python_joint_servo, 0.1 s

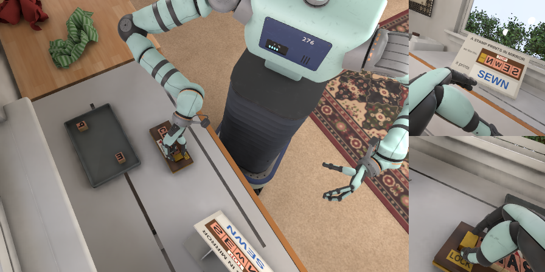R joints 49 61 -68 127 36 -88 152, 470 -167 817, 26 38 -89, 86 -50 4, 14, tips 13 20 104, 13 56 105, 5 37 61. L joints -33 41 11 132 108 -27 17, 329 273 882, 33 -87 -36, -94 -33 -9, 81, tips 13 10 103, 18 -89 104, 3 -89 105. Torso joints 218. Base. Camera 731 44 1673, -39 -18 -90, -50 87 4
right.servo_j([0.856, 1.061, -1.184, 2.212, 0.632, -1.531, 2.650])
right.gripper.move(0.014)
right.move_thumb(0.013, 0.020, 0.104)
right.move_index(0.013, 0.056, 0.105)
right.move_middle(0.005, 0.037, 0.061)
left.servo_j([-0.569, 0.714, 0.185, 2.297, 1.883, -0.467, 0.302])
left.gripper.move(0.081)
left.move_thumb(0.013, 0.010, 0.103)
left.move_index(0.018, -0.089, 0.104)
left.move_middle(0.003, -0.089, 0.105)
torso.move(0.218)
base.move(0.000, 0.000, 0.000)

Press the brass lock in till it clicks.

right.servo_j([0.858, 1.062, -1.182, 2.216, 0.637, -1.536, 2.650])
right.gripper.move(0.000)
right.move_thumb(0.014, 0.037, 0.100)
right.move_index(0.015, 0.041, 0.101)
right.move_middle(0.005, 0.037, 0.058)
